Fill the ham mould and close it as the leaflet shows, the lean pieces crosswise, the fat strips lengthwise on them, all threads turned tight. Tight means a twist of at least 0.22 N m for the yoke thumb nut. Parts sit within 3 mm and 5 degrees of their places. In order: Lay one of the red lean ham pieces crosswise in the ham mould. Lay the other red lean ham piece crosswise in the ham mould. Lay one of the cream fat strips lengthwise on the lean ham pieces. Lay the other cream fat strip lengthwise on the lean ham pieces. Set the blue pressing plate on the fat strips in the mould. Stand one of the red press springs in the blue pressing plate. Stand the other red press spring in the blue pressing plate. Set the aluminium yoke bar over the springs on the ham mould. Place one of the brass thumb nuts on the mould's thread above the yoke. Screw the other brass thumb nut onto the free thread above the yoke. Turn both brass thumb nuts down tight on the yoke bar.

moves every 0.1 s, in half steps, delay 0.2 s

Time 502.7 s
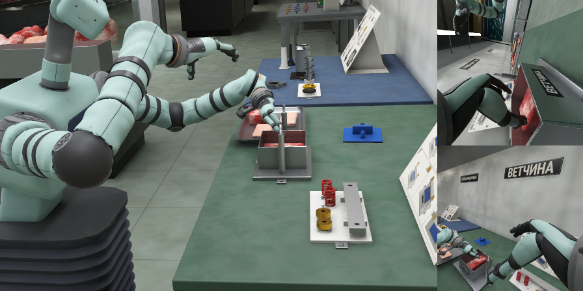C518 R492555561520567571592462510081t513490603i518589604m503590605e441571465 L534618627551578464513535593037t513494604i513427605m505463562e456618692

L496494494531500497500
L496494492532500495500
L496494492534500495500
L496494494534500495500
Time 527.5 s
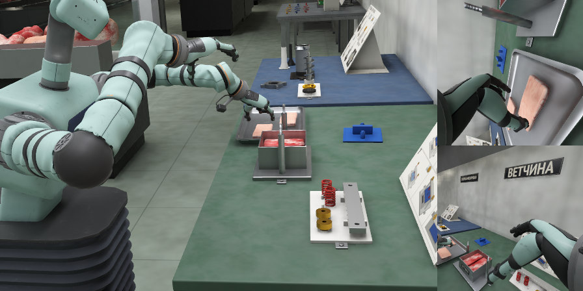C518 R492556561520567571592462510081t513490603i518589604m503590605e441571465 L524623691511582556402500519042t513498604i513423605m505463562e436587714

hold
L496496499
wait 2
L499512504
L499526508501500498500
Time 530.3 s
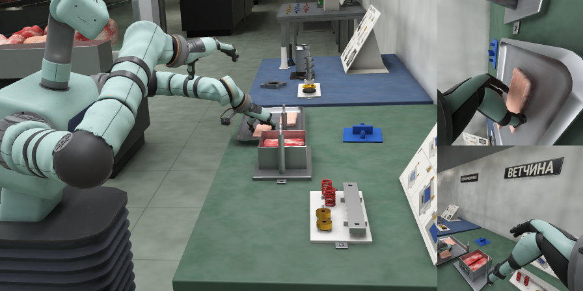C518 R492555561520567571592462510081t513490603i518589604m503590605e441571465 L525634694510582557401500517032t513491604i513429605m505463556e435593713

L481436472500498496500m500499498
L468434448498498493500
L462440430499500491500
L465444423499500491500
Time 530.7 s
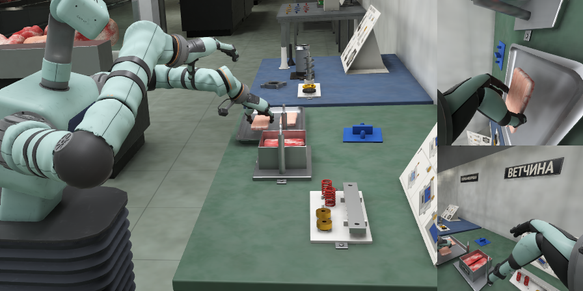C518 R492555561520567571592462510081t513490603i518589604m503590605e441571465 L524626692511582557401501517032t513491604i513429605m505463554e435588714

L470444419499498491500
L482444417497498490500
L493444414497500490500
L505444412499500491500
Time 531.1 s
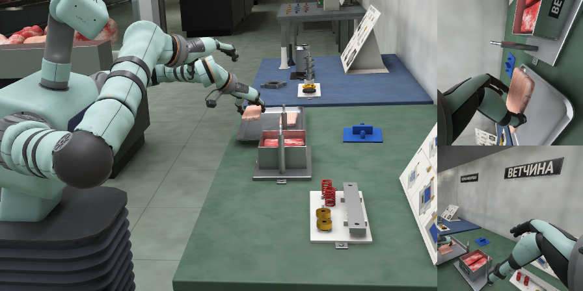C518 R492555561520567571592462510081t513490603i518589604m503590605e441571465 L517612675516581556402509516033t513491604i513429605m505462553e440585712

L513444413499500491500
L525448415499500491500
L536450420497500490500
L544452422497500490500
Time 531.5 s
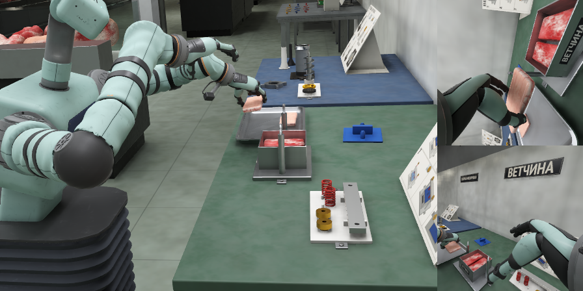C518 R492556561520567571592462510081t513490603i518589604m503590605e441571465 L517602658521581555402515515033t513491604i513429605m505462553e457587701

L550458427499500491500
L557476427499500491500
L557500432499500491500
L546538445498500493500
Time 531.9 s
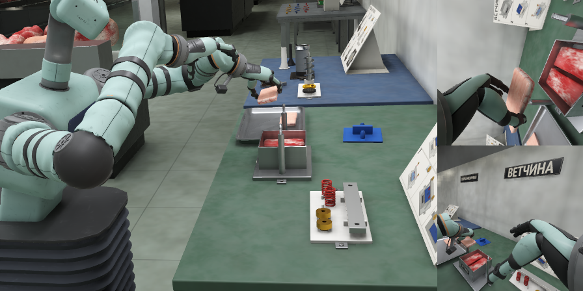C518 R492556561520567571592462510081t513490603i518589604m503590605e441571465 L528591638526580554404522514033t513491604i513429605m505462553e473585685

L532568461
L518578481500502496500
L507574494
L500554500
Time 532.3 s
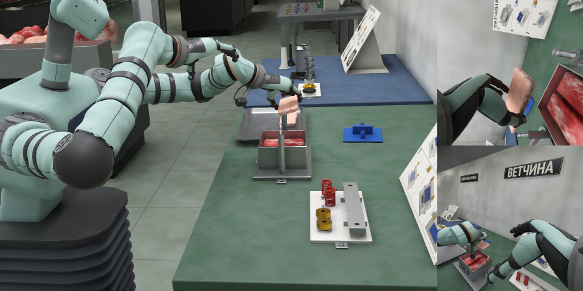C518 R492556561520567572592462510081t513490603i518589604m503590605e441571465 L540598625529579554404526513033t513491604i513429605m505462553e480592671

L497532501
L498514499
hold
L497498501
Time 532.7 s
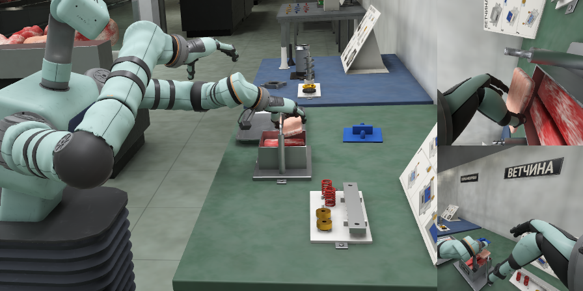C518 R492555561520567571592462510081t513490603i518589604m503590605e441571465 L541611624531578554405528514033t513491604i513429605m505462553e478598672

hold
hold
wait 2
L497506501497500501500
L497518501
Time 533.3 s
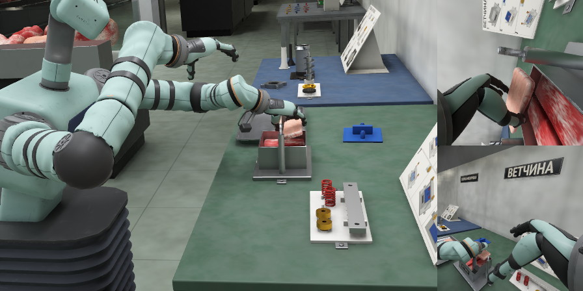C518 R492555561520567572592462510081t513490603i518589604m503590605e441571465 L541612624531578554405528514033t513491604i513429605m505462553e478599672

L497526501497502501500
L497528501
L497520501500500500500
L498512499t499492500i501508500
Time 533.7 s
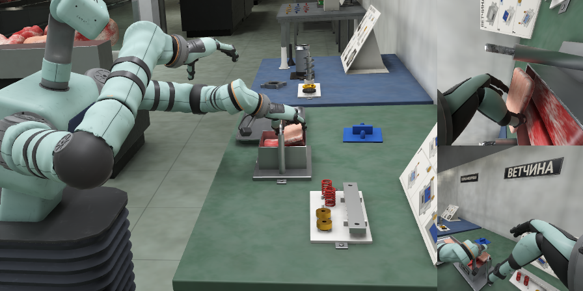C518 R492556561520567572592462510081t513490603i518589604m503590605e441571465 L541616624530580552405527514033t513491604i513429605m505462553e477600673

L496504499t500497500i501503500
Lt500501500i500499500
Lt500501500i500499500
Lt500502500i500499500
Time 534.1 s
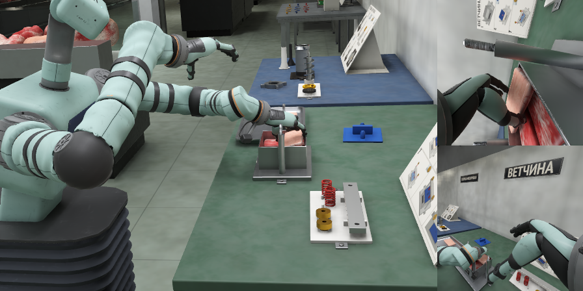C518 R492555561520567572592462510081t513490603i518589604m503590605e441571465 L541619624530579553405527514033t512492605i512429605m505462553e477602673

Lt500502500i500498500
Lt500505500i500495500m500500501
Lt500504500m500501505
Lm500500505
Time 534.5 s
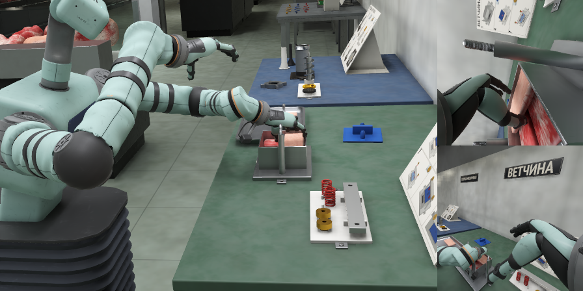C518 R492556561520567572592462510081t513490603i518589604m503590605e441571465 L541620624530579553405527514037t513494605i512427605m505462553e477602673

Li501500500m500500505
Lm500500505
hold
hold
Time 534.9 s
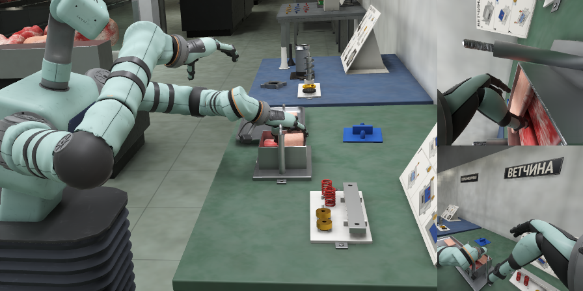C518 R492556561520567572592462510081t513490603i518589604m503590605e441571465 L541620624530580553405527514042t513498605i512423605m505463557e477602673

hold
Lm500500501
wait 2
L497478501
L499456502
L500430506
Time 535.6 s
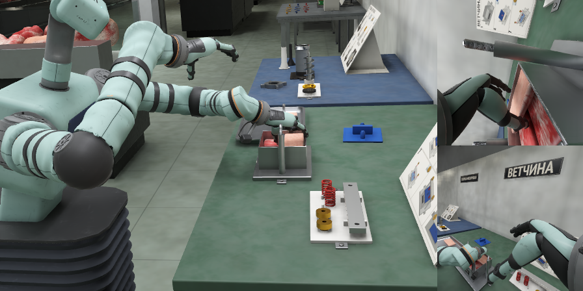C518 R492555561520567572592462510081t513490603i518589604m503590605e441571465 L541620624530580553405527514042t513498605i513423605m505463562e477602673

L498410516499500502500e509456503
L499406536499500504500e501448520
L502416558499500504500
L504446582498500506500
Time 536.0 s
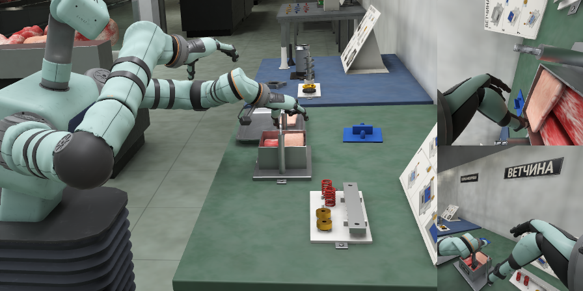C518 R492556561520567572592462510081t513490603i518589604m503590605e441571465 L541608625530580552405527514042t513498605i513423605m505463562e478596673

L506478598495500509500
L507504603495502509500
L507520601497502509500
L506528598497500508500
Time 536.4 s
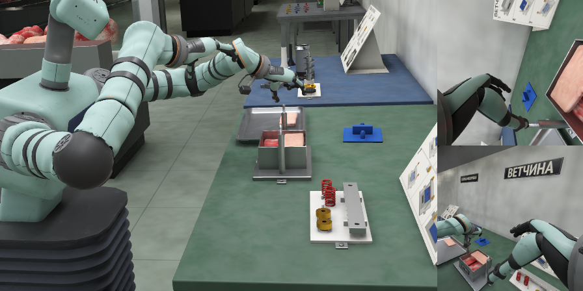C518 R492555561520567572592462510081t513490603i518589604m503590605e441571465 L542594643526583550403522514042t513498605i513423605m505463562e473588685

L506534598495500507500
L506534598495502509500
L504534598497502509500
L505534596497500508500
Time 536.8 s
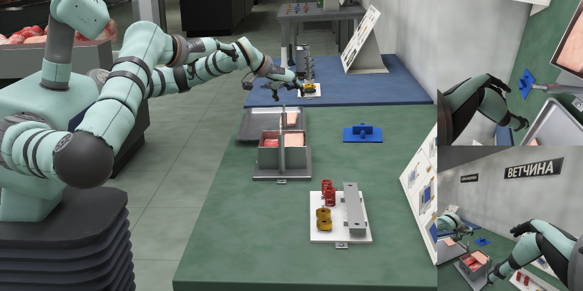C518 R492555561520567572592462510081t513490603i518589604m503590605e441571465 L544600663522585547402517515042t513498605i513423605m505463562e461588698

L507534596497500508500
L507534596497500509500
L507534596495502509500
L505534596495502507500
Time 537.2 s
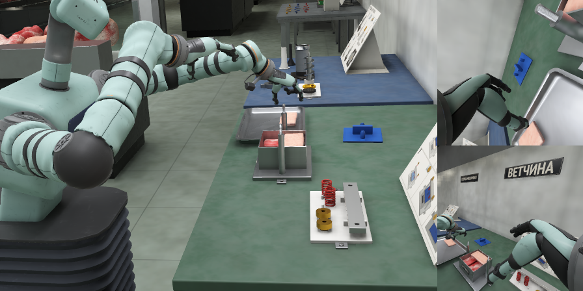C518 R492555561520567572592462510081t513490603i518589604m503590605e441571465 L546608685516588544402510515042t513498605i513423605m505463563e452587705

L505532596497500508500
L504528587497500508500
L503526572498500506500
L502518552500500504500
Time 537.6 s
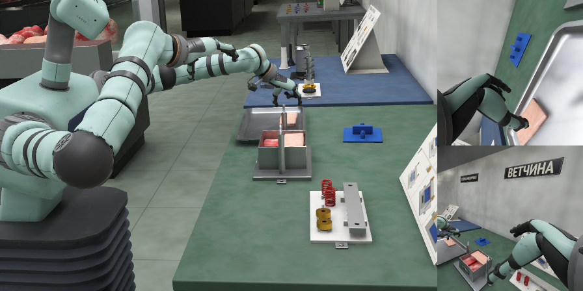C518 R492555561520567571592462510081t513490603i518589604m503590605e441571465 L548618709510591540401503516042t513498605i513423605m505463563e448588707

L501510532
L499500515500500500500
hold
hold
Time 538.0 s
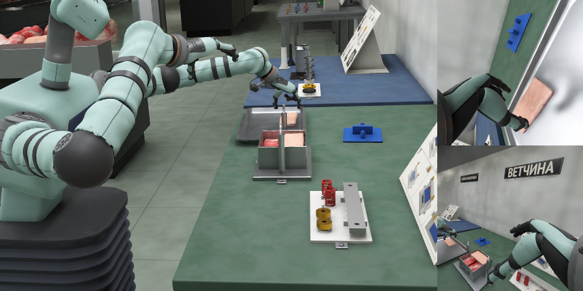C518 R492555561520567571592462510081t513490603i518589604m503590605e441571465 L549623722506592539401500516042t513498605i513423605m505463563e450590706

L497496497
hold
hold
hold
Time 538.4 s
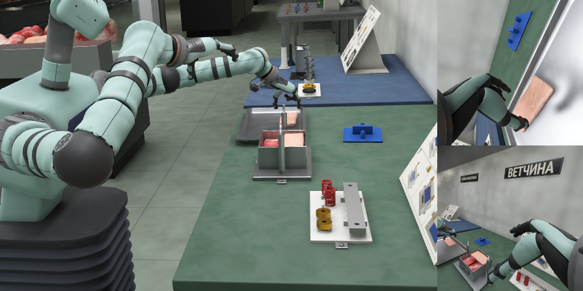C518 R492555561520567571592462510081t513490603i518589604m503590605e441571465 L549623723506592539401500516042t513498605i513423605m505463563e450590706

L497510501
L497526503
L499532504
L498532506
L497528503
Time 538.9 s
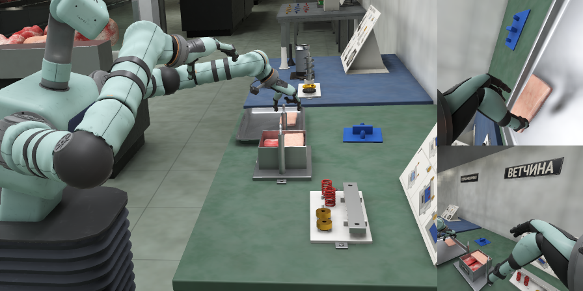C518 R492555561520567571592462510081t513490603i518589604m503590605e441571465 L549626723507592539401500516042t513498605i513423605m505463563e450592706

L497520501
L497508501502500501500
hold
hold
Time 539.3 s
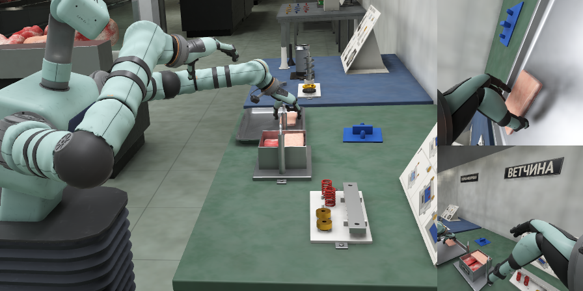C518 R492555561520567571592462510081t513490603i518589604m503590605e441571465 L549633724507592539401500516042t513498605i513423605m505463563e450595705

Lt500498500i500503500
Lt500493500i500509500
Lt500489500i500511500
Lt500493500i500501500
Lt500498500i500502500m500500499
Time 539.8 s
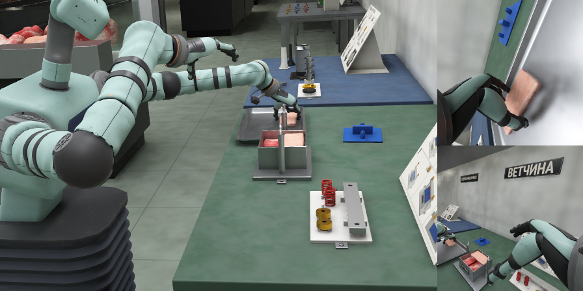C518 R492555561520567571592462510081t513490603i518589604m503590605e441571465 L549634724506592539401500516040t513497605i513425605m505463563e450595705

Lt500495500i500507500m500500497
Lt501493500i501512500
Lm500500497
Lt501489499i501512499m500500497
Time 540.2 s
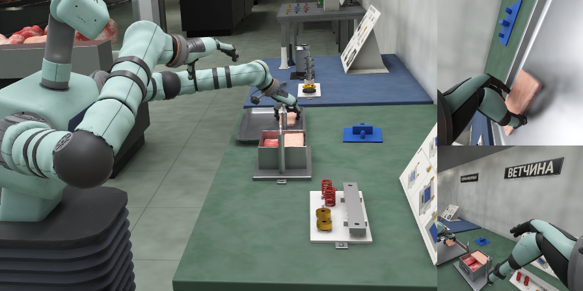C518 R492555561520567571592462510081t513490603i518589604m503590605e441571465 L549634724506592539401500516034t512493605i513429605m505463561e450595705

hold
Lm500500497
L496494499
L496480499
L497460497m500500498
L497432490
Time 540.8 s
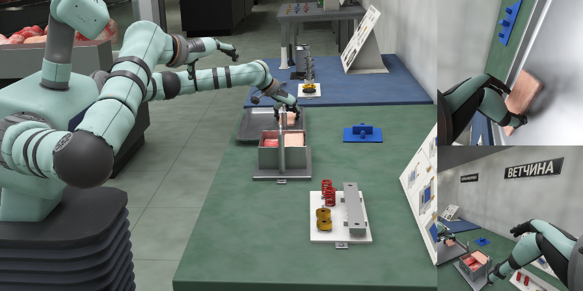C518 R492555561520567571592462510081t513490603i518589604m503590605e441571465 L549634724506592539401500516033t513493604i513431606m505463556e450595705

L494412483
L490404464499500502500t500489500m500499498
L486406446
L483422425501500503500
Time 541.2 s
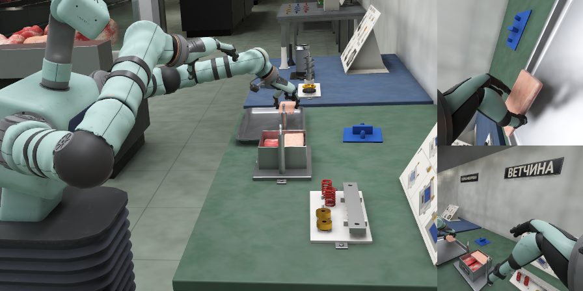C518 R492555561520567571592462510081t513490603i518589604m503590605e441571465 L548621723506592539401500516033t513493604i513431606m505463554e450590706

L479438411501500503500
L479454402499500504500
L476464397499500504500
L478466394500500504500
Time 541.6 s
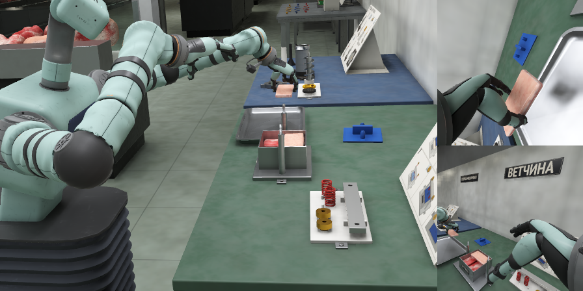C518 R492556561520567571592462510081t513490603i518589604m503590605e441571465 L545604707505592540401498516034t513493605i513431606m505462552e451583706

L478468394500498504500
L476468393499498504500
L476468393499500504500
L478468394500500504500
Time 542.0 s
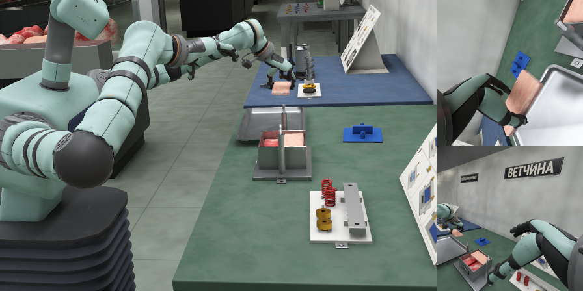C518 R492555561520567571592462510081t513490603i518589604m503590605e441571465 L541598688502591540401495516034t513493605i513431606m505462552e455580703

L477468395500500504500
L477470395499500504500
L478472394499500504500
L478484394500498504500
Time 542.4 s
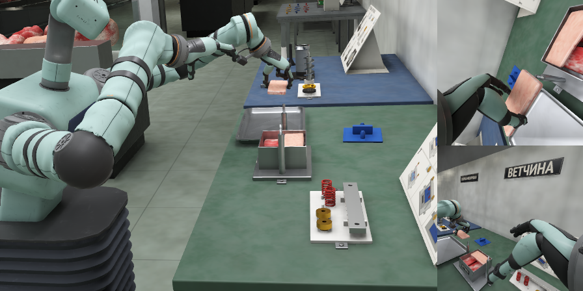C518 R492556561520567571592462510081t513490603i518589604m503590605e441571465 L536591662499591541401492515034t513493605i513431606m505462552e464577695

L476502397500498504500
L478534409
L483560425499500502500
L488574453
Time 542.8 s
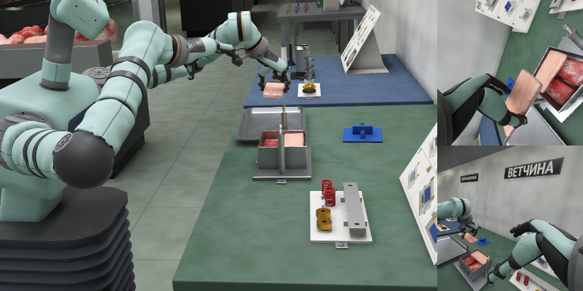C518 R492556561520567571592462510081t513490603i518589604m503590605e441571465 L531589638496591541402489514034t513493605i513431606m505462552e473571683

L491576478e510552489
L495558492
L497536497
L496516499499500502500
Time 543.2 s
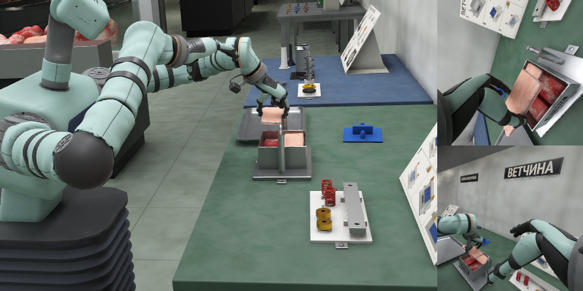C518 R492556561520567572592462510081t513490603i518589604m503590605e441571465 L529605626495591542402488514034t513493605i513431606m505462552e477578678

hold
hold
hold
hold
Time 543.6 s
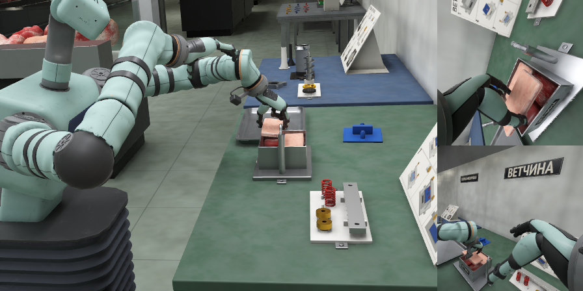C518 R492555561520567572592462510081t513490603i518589604m503590605e441571465 L528610626494591541402487514034t513493605i513431606m505462552e477581678

hold
L497510501498502499500
L499524504
L499526504
L497518501t499491499i500508499
L496508499t500497500i500503500
